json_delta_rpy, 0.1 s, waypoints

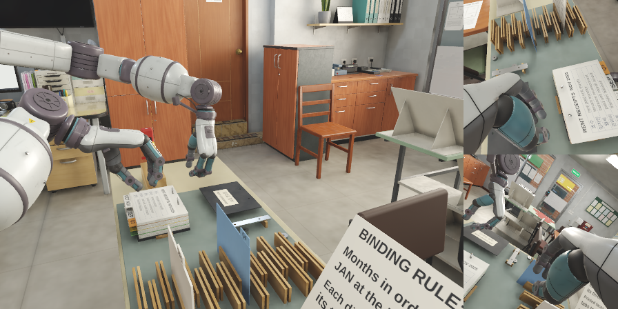R 558 126 1031, 30 10 -95, 89 32 31, 14, tips 21 41 153, 34 75 154, 9 75 155. L 637 441 931, -43 29 -86, -47 73 49, 18, tips 21 -39 153, 30 -77 154, 6 -77 155. Base. Camera 751 -590 1351, 2 94 -34, 100 -2 -2

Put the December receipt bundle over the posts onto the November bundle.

{"right": {"position": {"x": 47.5, "y": -66.6, "z": 3.7}, "rotation": {"roll": -3.6, "pitch": 10.8, "yaw": -0.2}, "thumb": {"thumb_x": -0.2, "thumb_y": 0.2, "thumb_z": 0.0}, "middle": {"middle_x": 0.0, "middle_y": 0.8, "middle_z": -0.9}}, "left": {"position": {"x": -0.1, "y": -0.5, "z": 0.4}, "rotation": {"roll": 0.0, "pitch": -0.2, "yaw": 0.4}, "thumb": {"thumb_x": 0.4, "thumb_y": 0.6, "thumb_z": -0.5}, "index": {"index_x": 0.0, "index_y": -0.2, "index_z": 0.1}, "middle": {"middle_x": 0.0, "middle_y": -0.6, "middle_z": -0.5}}, "base": {"forward": -0.9, "left": 0.3, "turn_left": 0.0}}
